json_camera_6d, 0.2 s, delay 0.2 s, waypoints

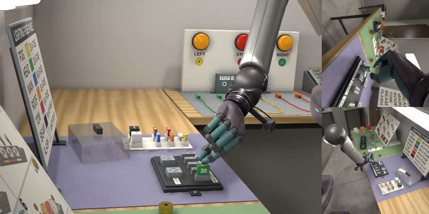R 92 106 932, -73 68 -6, 19 12 -97, 8, tips 15 30 125, 15 63 125, 7 44 75, -10 40 66, -21 39 60. Camera 1231, 3 -97 -23
{"arm": {"position": [0.092, 0.106, 0.932], "rotation": [0.654, 0.725, 0.215, 0.192, 0.117, -0.974], "gripper": 0.008, "thumb": [0.015, 0.030, 0.125], "index": [0.015, 0.063, 0.125], "middle": [0.007, 0.044, 0.075], "ring": [-0.010, 0.040, 0.066], "little": [-0.021, 0.039, 0.060]}}

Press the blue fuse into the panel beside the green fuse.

{"arm": {"position": [0.073, 0.087, 0.968], "rotation": [0.641, 0.767, 0.016, -0.120, 0.121, -0.985], "gripper": 0.008, "thumb": [0.015, 0.030, 0.125], "index": [0.015, 0.064, 0.125], "middle": [0.007, 0.044, 0.075], "ring": [-0.010, 0.040, 0.066], "little": [-0.021, 0.039, 0.060]}}
